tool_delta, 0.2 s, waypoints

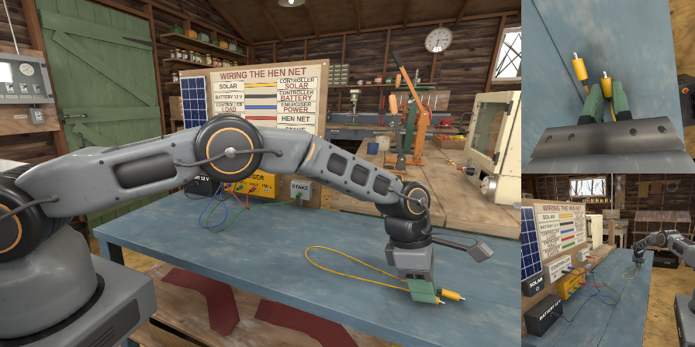R 314 357 401, 27 94 -19, -58 0 -81, 18. Base. Camera 375, 0 28 96, 100 1 0

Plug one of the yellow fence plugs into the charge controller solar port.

R500500500500500500482 B500500500
